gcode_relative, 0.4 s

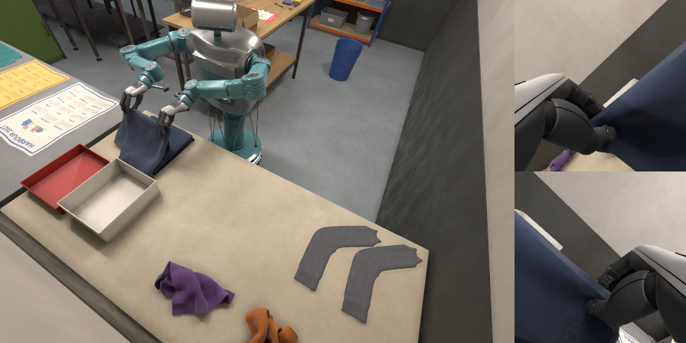R 656 -116 951, 58 0 -81, 81 0 58, 3, tips 16 41 123, 22 59 125, 5 59 126. L 657 91 950, 58 0 -81, -81 -1 -58, 2, tips 19 -41 123, 22 -59 126, 5 -57 125. Base. Camera 1140 789 1684, -56 -27 -79, -52 85 7

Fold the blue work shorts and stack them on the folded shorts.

T1 G91 G1 X-3.2 Y-0.3 Z-2.7 A0.0 B0.0 C0.0 S0.0
T2 G91 G1 X-3.2 Y-0.2 Z-3.7 A0.3 B-0.6 C0.0 S0.0
